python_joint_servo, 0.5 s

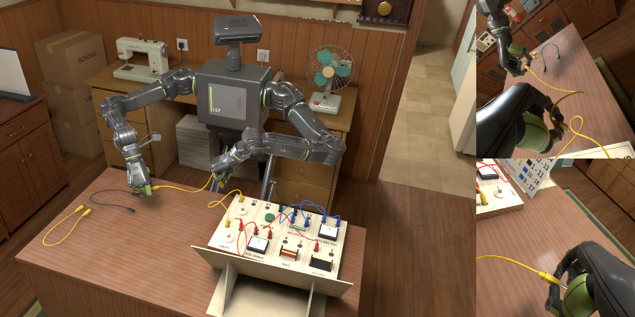R joints 70 48 -69 99 81 -67 22, 501 -151 900, -25 13 -96, 85 50 -15, 1, tips 18 34 106, 19 56 108, 6 45 63, -10 43 56, -22 41 51. L joints 69 48 -65 118 91 -68 -13, 396 86 937, -1 -1 -100, -20 98 0, 0, tips 12 -38 123, 20 -58 125, 7 -45 63, -10 -43 56, -22 -42 51. Torso joints 377. Base. Camera 1437 487 1827, -78 -25 -58, -32 95 1
right.servo_j([1.224, 0.840, -1.202, 1.725, 1.407, -1.167, 0.386])
right.gripper.move(0.001)
right.move_thumb(0.018, 0.034, 0.106)
right.move_index(0.019, 0.056, 0.108)
right.move_middle(0.006, 0.045, 0.063)
right.move_ring(-0.010, 0.043, 0.056)
right.move_little(-0.022, 0.041, 0.051)
left.servo_j([1.210, 0.842, -1.137, 2.055, 1.583, -1.187, -0.235])
left.gripper.move(0.000)
left.move_thumb(0.012, -0.038, 0.123)
left.move_index(0.020, -0.058, 0.125)
left.move_middle(0.007, -0.045, 0.063)
left.move_ring(-0.010, -0.043, 0.056)
left.move_little(-0.022, -0.042, 0.051)
torso.move(0.377)
base.move(0.000, 0.000, 0.000)

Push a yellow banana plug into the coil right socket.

right.servo_j([1.223, 0.604, -1.219, 1.630, 1.597, -1.237, 0.484])
right.gripper.move(0.000)
right.move_thumb(0.019, 0.046, 0.100)
right.move_index(0.021, 0.045, 0.101)
right.move_little(-0.021, 0.041, 0.052)
left.servo_j([1.030, 1.271, -1.052, 2.198, 1.762, -1.094, -0.515])
left.move_thumb(0.018, -0.058, 0.115)
left.move_index(0.020, -0.037, 0.115)
left.move_ring(-0.011, -0.043, 0.056)
left.move_little(-0.021, -0.041, 0.051)
